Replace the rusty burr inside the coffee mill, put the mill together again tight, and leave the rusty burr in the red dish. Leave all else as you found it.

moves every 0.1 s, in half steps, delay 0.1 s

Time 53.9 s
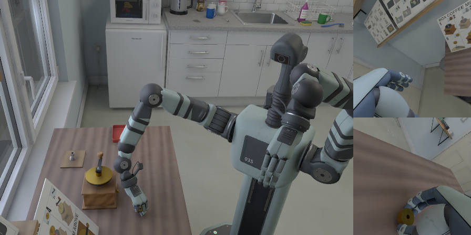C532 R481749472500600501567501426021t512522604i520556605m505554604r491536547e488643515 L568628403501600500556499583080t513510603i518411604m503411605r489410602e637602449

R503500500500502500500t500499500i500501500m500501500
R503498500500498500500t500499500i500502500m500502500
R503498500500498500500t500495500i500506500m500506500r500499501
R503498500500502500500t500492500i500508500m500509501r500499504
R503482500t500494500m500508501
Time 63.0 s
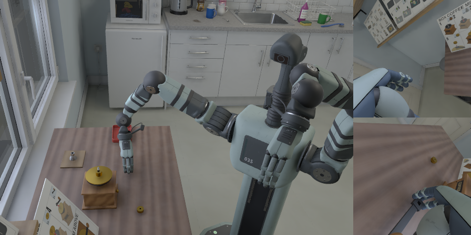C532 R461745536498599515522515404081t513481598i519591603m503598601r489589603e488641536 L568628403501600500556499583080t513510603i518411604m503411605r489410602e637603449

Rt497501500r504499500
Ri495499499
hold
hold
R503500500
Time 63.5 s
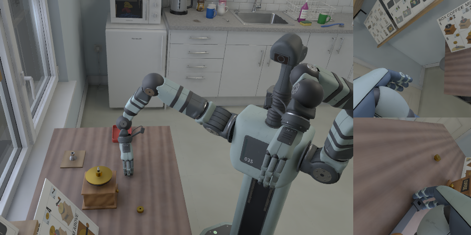C532 R462748536498599515522515404081t513481598i518591602m503598601r489589603e487643537 L568628403501600500556499583080t513510603i518411604m503411605r489410602e637603449

R501506502
R501510502
R503498500m500492502
hold
Rm500489503
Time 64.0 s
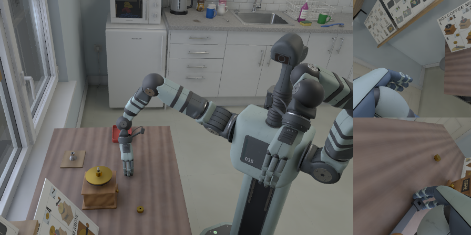C532 R462749536498599514522515404081t513481598i518591602m503598601r489589603e487644537 L568628403501600500556499583080t513510603i518411604m503411605r489410602e637602449

Rt499504502i496496502m501488504r504497500
Rm500486504
hold
Ri497497501m501489503r502498500
R501500502501498502500t497502501i499499500m500496501r501500500
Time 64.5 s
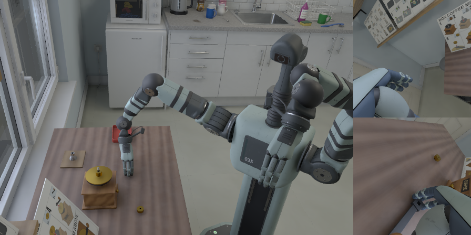C532 R462749535498599515522515404081t513481598i518590603m503597602r489587603e487643537 L568628402501600500556499583080t513510603i518411604m503411605r489410602e637603449

Rt499500500i500501500m500501500r500501500
Rt500499499i500501499m500501499r500502500
Ri499501499m500501499
Rt500498499i499501499m500501499r501502499
Rt498497498i499504498m500503498r501504498
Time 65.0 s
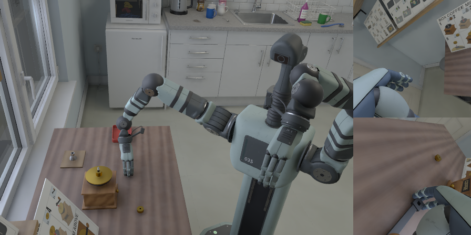C532 R461749536497599515523515404081t513480598i519591603m503599601r488589603e487643537 L568628403501600500556499583080t513510603i518411604m503411605r489410602e637603449

R503498500500500500500t499494495i499511493m500507494r501510494
Rt500494495i498515490m501508492r502515490
Rt501497497i497514489r503514490
R503494500t501500500i497510492m501502496r503514489
R503474500500498500500i497506495m500499499r503511491
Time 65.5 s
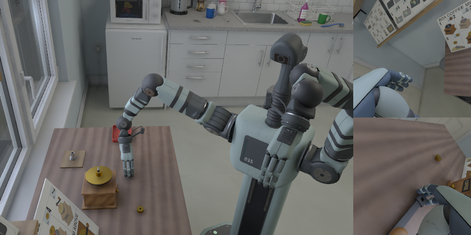C532 R461749536497599515523515404081t512472592i519605593m503609592r489602594e487643537 L568628403501600500556499583080t513510603i518411604m503411605r489410602e637603449

R502452499m500497501
R502436499i500497503m500497503r499498502
R503432500i501495505r498495505
R503442500r498495505
R503460500i501497502m500499501r499497503
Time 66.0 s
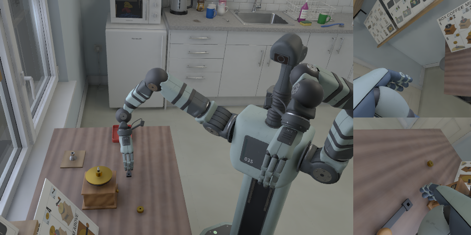C532 R461736535497599515524515404081t513473593i517608591m504606594r490609589e491635535 L568628402501600500556499583080t513510603i518411604m503411605r489410602e637603449

R501478502
hold
hold
hold
hold
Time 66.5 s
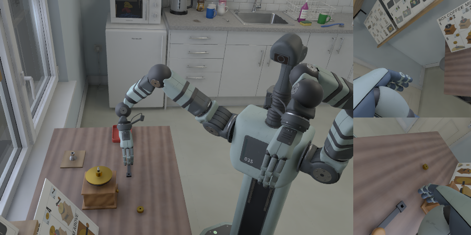C532 R461731536497599515524515404081t513473594i518605593m504605595r489606592e494632534 L568628403501600500556499583080t513510603i518411604m503411605r489410602e637603449

Rt500501501i500498502m500500501r500499501
Rt500505505i501494506m500496504r500486505
Rt502510507i502488509m501490507r500448500
Rt501513507i502486508m502486508r501435479
Rt499511505i501489505m501488506r502448459
Rm501493504r502477465
hold
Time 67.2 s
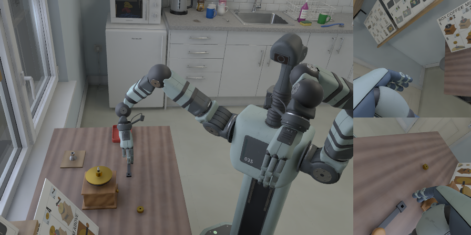C532 R461731536497599515524515404081t514486602i520591603m505593603r490539574e493632534 L568628403501600500556499583080t513510603i518411604m503411605r489410602e637603449

Rr501499495
R503496500500502500500t500502500i500495501m500498500r500500498
R503474500496506501500t500505501i500490501m500495500
R502446499493514500500t500508501i500488501m500491500
R498420494488520501500t500510501i500488501m500490500e530466513
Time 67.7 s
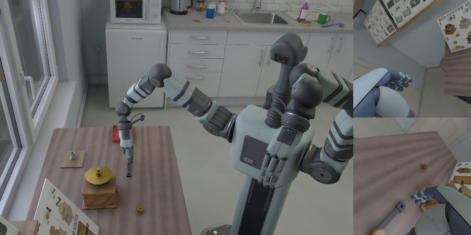C532 R461729536498599514522514403081t512491603i520584605m505588605r491534556e494631535 L567628402501600500556499583080t513510603i518411604m503411605r489410602e637603449

R494408485486522501500t500510500i500489500m500489500e527470502
R485412466484524499500t500511500i500494500m500489500e525472504
R477424450484528499500t500511500i500495500m500489500
R469442436490534500500t500506500i500496500m500495500e522474483
R463460425496540501500t500505500m500496500e514482452
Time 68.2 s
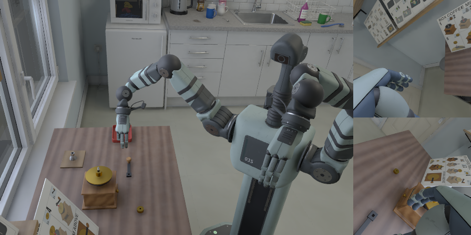C532 R458708528500600502500502400051t512507604i520570605m505571605r491534556e503622536 L568628403501600500556499583080t513510603i518411604m503411605r489410602e637602449

R461476415498540501500t500504500i500497500r500500499e510488440
R460488410498536501500t501500500i500499500m500499500e507492442
R458494411500532500500t500501500m500499500
R459494416500528500500i500501500
R463494421500528503500
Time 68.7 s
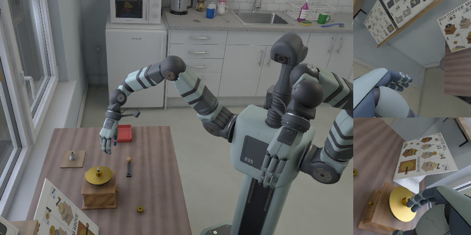C532 R447702506501600500467501406043t513511604i520566605m505567605r491534555e505618522 L568628402501600500556499583080t513510603i518411604m503411605r489410602e637602449

R467496427500528503500
R477508447500520503500
R486518468498512501500
R495516486498506501500
hold
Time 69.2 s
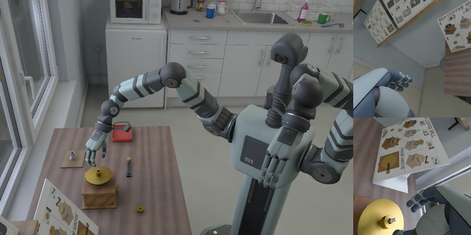C532 R439703489500600500449500414042t512512604i520567605m505567605r491534555e505620512 L568628402501600500556499583080t513510603i518411604m503411605r489410602e637602449

R503498500
hold
R504498499t500501500i500499500m500499500
R504516499t500504500i500498500m500498500
R503536500t500501500i500499500m500499500
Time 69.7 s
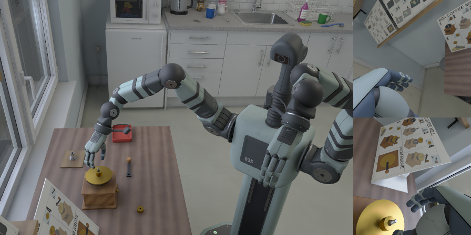C532 R438704489500600500448500415042t512512604i520567605m505567605r491534555e505621512 L568628403501600500556499583080t513510603i518411604m503411605r489410602e637602449

R503546500t500505500i500498500m500497500
R504546502t500499500i500499500m500499500
R504538502
R504528502t500501500i500499500m500499500
R504516502t500505500i500496500m500495500
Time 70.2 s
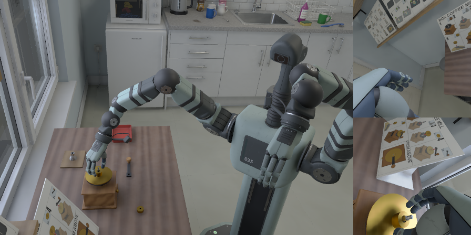C532 R438715488500600500448500415037t512514604i520565605m505564605r491534555e500625510 L567628403501600500556499583080t513510603i518411604m503411605r489410602e637602449

R503504500500498500500t500509500i500492500m500492500
Rt500511500i500490500m500490500
Rt500511500i500489500m500489500
Rt500500499i500499500m500500499
Rt501505498i500500499m500500498r500500499
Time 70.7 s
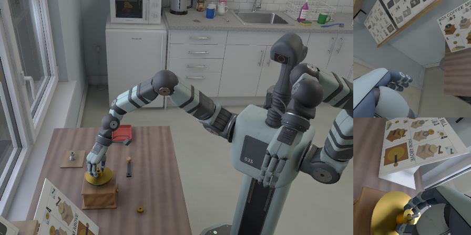C532 R439718489500600500449500414019t512523605i520555606m505554606r491534555e499627510 L568628403501600500556499583080t513510603i518411604m503411605r489410602e637602449

Rt501511496i499498498m500497497r500500497
Rt502513496i499496498
R502494499t502513496i499495498m500495498
R502470499r500500498
R502442499t501514496i499494499m499494498r500500498
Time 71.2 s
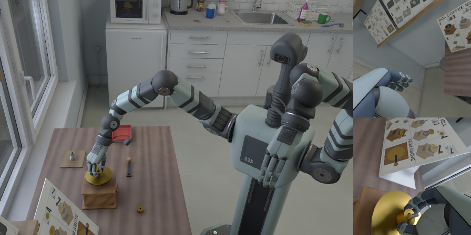C532 R439718489500600500448500414018t513524604i519555604m505554604r491534552e499627510 L568628403501600500556499583080t513510603i518411604m503411605r489410602e637602449

R503422498t501515495i499494498r500500498
R502416503t501517495i499491498m500493498r500500498
R497432530500506500500m500492498r500501498
R492454559500514500500r500501498
R487478585500520500500i499490497m500491497
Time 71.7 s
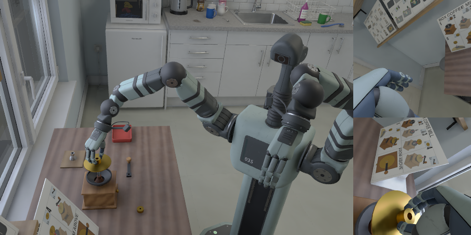C532 R438701491500600500447500415017t513525604i519555605m505554605r491534549e506619514 L568628402501600500556499583080t513510603i518411604m503411605r489410602e637602449

R485494599500524500500
R484502605500526500500r500501499
R484504602501526502500
R485518596503524500500
R488540587502524499500
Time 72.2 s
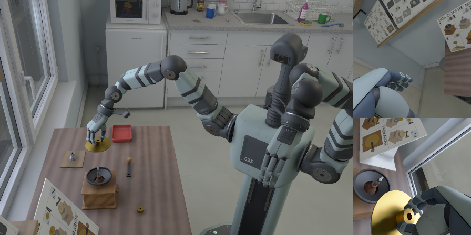C532 R433699516500600500430500428017t513525604i520555605m506553605r491535547e506618525 L567628403501600500556499583080t513510603i518411604m503411605r489410602e637602449

R493568560500516500500
R497588532
R501600512
R502602503
R504598499
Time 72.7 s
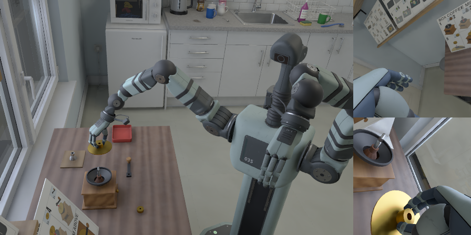C532 R431719530500600500422500437017t513525604i520555605m506553605r491536547e496628531 L567628403501600500556499583080t513510603i518411604m503411605r489410602e637602449

R504594502
R504578502
R504560502t500517494i499491497m499492496
R504542499
R504530499
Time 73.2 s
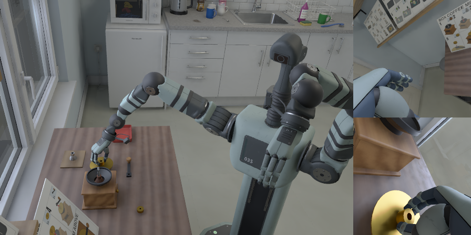C532 R431742530500600500422500437017t513525604i520555605m505553605r491536547e488642535 L567628403501600500556499583080t513510603i518411604m503411605r489410602e637602449

R503514500
hold
hold
hold
R502502499
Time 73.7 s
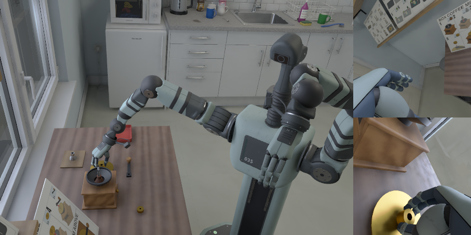C532 R431747530500600500422500437016t512525604i520554605m505553604r491536547e486645536 L568628403501600500556499583080t513510603i518411604m503411605r489410602e637602449

R502506499
R503508500
R503496500
hold
hold
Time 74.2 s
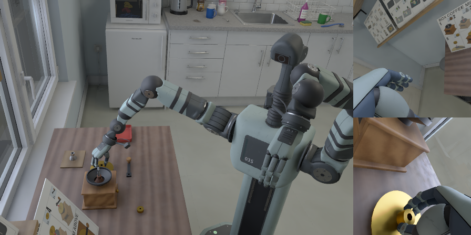C532 R431747530500600500422500437016t511524604i520554604m505553604r491536547e486645536 L568628403501600500556499583080t513510603i518411604m503411605r489410602e637602449

hold
hold
hold
R504498502500498500500t501509498i499496499m500496499
Rt501500500i500499500m500499500
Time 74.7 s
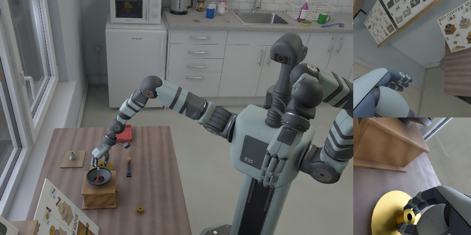C532 R431747530500600500422500437017t511524604i520554604m505553604r491536547e486645536 L568628403501600500556499583080t513510603i518411604m503411605r489410602e637602449

Rt500499500i500501500m500501500
hold
Rt499500500i500501500m500501500
R503494500t500501500i500499500m500499500
R502466499t500498500i500503500m500503500
R502434499t500494500i500507500m500507500r500499502
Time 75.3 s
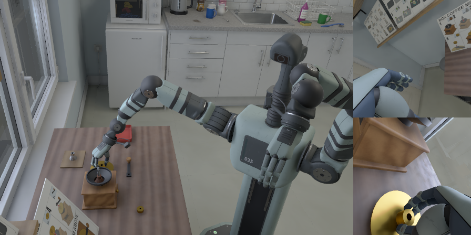C532 R431746530500600500423500436020t511522604i520556605m505555604r491536547e486645536 L567628403501600500556499583080t513510603i518411604m503411605r489410602e637602449

R502408499t501493500m500508500r500499504
R503396500t501496500r500498505
R502390496r500499505
R503392490m500500501r500500504
R507398472r500500503
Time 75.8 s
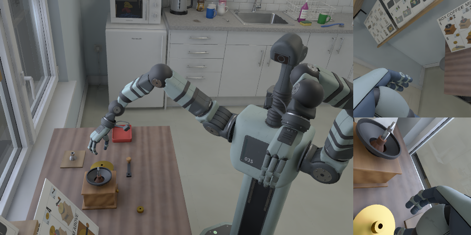C532 R431721529500600500423500436034t512516604i520563605m505563604r491534553e494630531 L568628403501600500556499583080t513510603i518411604m503411605r489410602e637602449

R511408454
R514430429
R520454410
R521474399
R522488396
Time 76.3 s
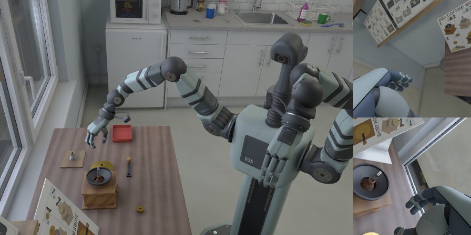C532 R434702512500600501423500436034t512516604i520563605m505562605r491534555e506618521 L568628402501600500556499583080t513510603i518411604m503411605r489410602e637602449

R521496399
R520502407
R516516438
R509528468
R504522489
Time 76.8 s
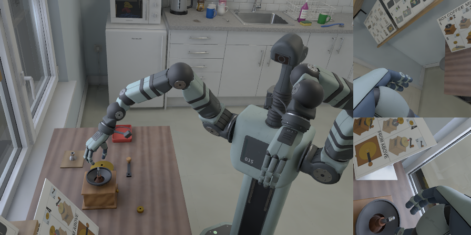C532 R439704490500600501423501436034t512516604i520563605m505562605r491534555e512617506 L568628402501600500556499583080t513510603i518411604m503411605r489410602e637602449

hold
hold
hold
hold
hold
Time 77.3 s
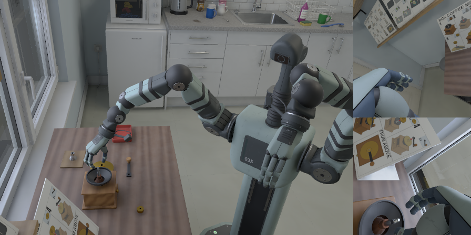C532 R439706489500600500423501436034t512516604i520563605m505562605r491534555e511618504 L568628403501600500556499583080t513510603i518411604m503411605r489410602e637602449

R500524500500500503500t500501500m500499499
R500548500t501506499i500498500m500497499r500500499
R501558502t500501500i500499500m501500500r501500500
R501556502t500502500m500499500r501500500
R503548500t500507499i499497500m500497499r500500499
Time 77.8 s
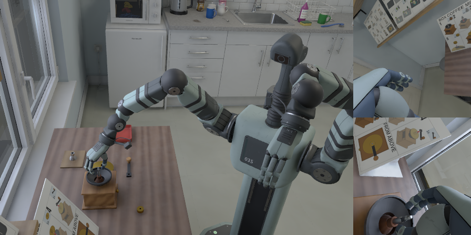C532 R438716489499600500423500436030t513519604i520562605m505561605r492534555e507622503 L567628402501600500556499583080t513510603i518411604m503411605r489410602e637602449

R506538501t500501500i500498500m500498500r499500500
R504520502500498500500t500503501i500496501m500496501
R503506500500496500500t500501501i500497501r500500501
Rt500503500i500496500m500496500
R503498500498502501500t500504500i500494500m500495500
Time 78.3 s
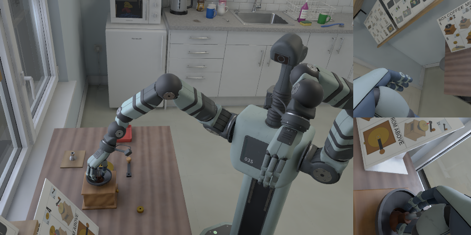C532 R438723489500600500424500435022t513523605i520557606m505556605r492534555e502626503 L568628403501600500556499583080t513510603i518411604m503411605r489410602e637602449

R503496500498502501500t500504500i500494500m500495500
R503496500500498500500t500504500i500494500m500495500
Rt500499500i500493500m500495500
Rt500499500i500494500m500495500
Ri500499499m500495500
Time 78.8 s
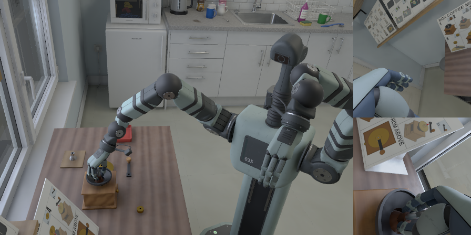C532 R438723489499600500424499435012t513525605i520550606m505549606r492534555e502626503 L568628403501600500556499583080t513510603i518411604m503411605r489410602e637602449

Rt500502500i500499499m500498500
Rt501510498i499494498m500498498r500500499
Rt501515496i498491498m500496497r500500497
Rm500495497
Ri498491497m500494498
